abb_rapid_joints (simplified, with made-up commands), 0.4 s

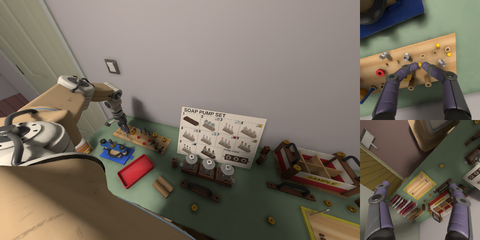R joints 157 46 -123 129 -79 44 104, 282 -314 356, 0 0 -100, 50 87 0, 126, tips 0 -74 146, 0 74 147. L joints 81 68 -119 48 -56 21 -10, 299 670 28, 0 1 -100, -5 100 1, 5, tips 0 12 145, 0 -10 146. Torso joints 465. Base. Head 38 42. Camera 90 53 622, 59 45 -67, 61 -79 0
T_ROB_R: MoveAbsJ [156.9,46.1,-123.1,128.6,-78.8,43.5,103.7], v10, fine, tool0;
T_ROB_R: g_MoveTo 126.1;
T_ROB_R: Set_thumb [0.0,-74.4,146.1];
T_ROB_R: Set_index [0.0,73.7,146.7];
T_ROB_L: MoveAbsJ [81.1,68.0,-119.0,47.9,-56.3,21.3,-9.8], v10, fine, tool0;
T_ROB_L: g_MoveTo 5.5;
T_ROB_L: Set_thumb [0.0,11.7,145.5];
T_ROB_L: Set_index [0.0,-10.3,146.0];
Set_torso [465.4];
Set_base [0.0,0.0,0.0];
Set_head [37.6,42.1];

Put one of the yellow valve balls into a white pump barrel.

T_ROB_R: MoveAbsJ [156.9,46.2,-123.1,128.6,-78.8,43.5,103.7], v10, fine, tool0;
T_ROB_R: Set_index [0.0,73.6,146.8];
T_ROB_L: MoveAbsJ [99.5,75.9,-120.2,69.9,-68.7,9.1,-7.5], v300, fine, tool0;
T_ROB_L: g_MoveTo 0.0;
T_ROB_L: Set_thumb [0.0,9.3,144.6];
T_ROB_L: Set_index [0.0,-8.0,145.3];
